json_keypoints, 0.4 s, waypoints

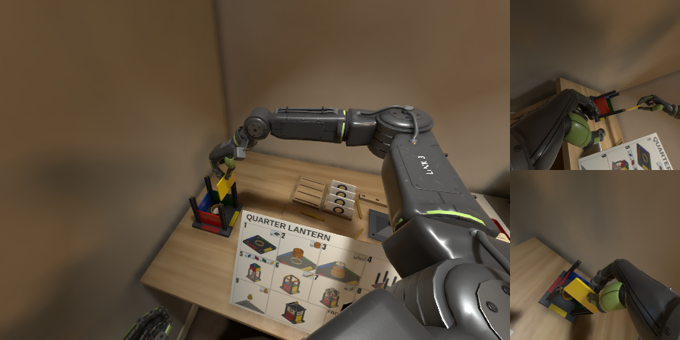R 542 -154 255, 2 2 -100, 67 74 2, 0, tips 16 39 124, 23 54 125, 7 52 126, -10 43 56, -22 42 51. L 272 99 151, 42 -90 8, -88 -39 26, 26, tips 15 -27 124, 21 -67 125, 4 -67 126, -12 -68 122, -27 -70 109. Base. Camera 96 -39 680, 67 -34 -66, -45 -89 0
{"right": {"points": [539.8, -155.8, 374.7, 535.2, -161.1, 254.5, 548.5, -146.2, 254.9], "thumb": [16.1, 38.6, 124.2], "index": [23.2, 54.0, 125.2], "middle": [6.7, 51.7, 125.6], "ring": [-10.0, 43.0, 55.6], "little": [-21.7, 41.6, 50.6]}, "left": {"points": [221.9, 207.7, 141.4, 252.2, 90.4, 157.2, 292.5, 108.1, 145.4], "thumb": [15.0, -26.6, 124.4], "index": [20.9, -67.3, 125.0], "middle": [4.1, -67.0, 125.7], "ring": [-12.4, -68.1, 121.7], "little": [-27.4, -69.8, 109.0]}, "base": [0.0, 0.0, 0.000]}

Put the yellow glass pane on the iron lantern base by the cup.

{"right": {"points": [540.0, -158.0, 371.7, 536.9, -160.9, 251.3, 548.9, -144.9, 252.3], "thumb": [17.2, 52.6, 119.2], "index": [22.5, 47.4, 122.8], "middle": [5.6, 43.2, 121.0], "ring": [-10.3, 42.5, 55.8], "little": [-21.0, 40.8, 51.1]}, "left": {"points": [221.8, 207.6, 141.3, 252.1, 90.3, 157.2, 292.4, 107.9, 145.4], "thumb": [15.2, -26.5, 124.4], "index": [20.9, -67.2, 125.5], "ring": [-12.5, -67.4, 121.7], "little": [-27.4, -69.7, 108.9]}}
